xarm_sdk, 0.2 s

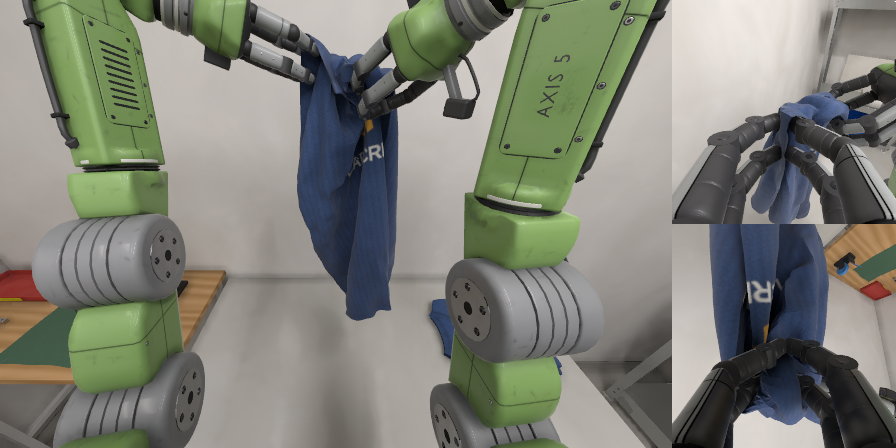R 520 -47 784, 69 48 -55, -58 82 0, 0, tips 19 -2 146, 18 6 147, -18 3 146, -18 -17 144. L 560 44 829, 40 -85 -35, -91 -42 0, 0, tips 19 6 148, 18 -9 148, -18 -8 148, -18 8 148. Base. Head 0 32. Camera 124 1 815, 85 0 -53, 0 -100 0
right.set_servo_cartesian([520.2, -47.4, 783.5, -179.5, 56.9, -144.3])
right.set_gripper_position(0)
right.move_thumb(18.9, -2.5, 146.3)
right.move_index(18.4, 6.1, 147.1)
right.move_middle(-18.4, 3.1, 146.2)
right.move_ring(-18.4, -17.1, 143.9)
left.set_servo_cartesian([559.7, 44.2, 829.3, -180.0, -69.5, -65.1])
left.set_gripper_position(0)
left.move_thumb(18.6, 6.4, 148.1)
left.move_index(18.4, -8.8, 148.0)
left.move_middle(-18.4, -8.0, 148.4)
left.move_ring(-18.4, 7.6, 148.0)
base.move(0.0, 0.0, 0.0)
head.move(0.0, 32.0)

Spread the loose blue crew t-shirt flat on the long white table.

right.set_servo_cartesian([519.9, -48.1, 786.9, -179.9, 56.3, -144.8])
right.move_thumb(18.6, 28.3, 124.2)
right.move_index(18.4, -37.9, 111.7)
right.move_middle(-18.4, -36.4, 113.5)
right.move_ring(-18.4, 20.8, 122.3)
left.set_servo_cartesian([559.4, 42.7, 839.5, -179.9, -68.1, -64.7])
left.move_thumb(18.4, -29.2, 123.2)
left.move_index(18.4, 38.6, 111.3)
left.move_middle(-18.4, 38.8, 110.8)
left.move_ring(-18.4, -39.0, 110.6)
base.move(-0.2, -0.1, 0.0)
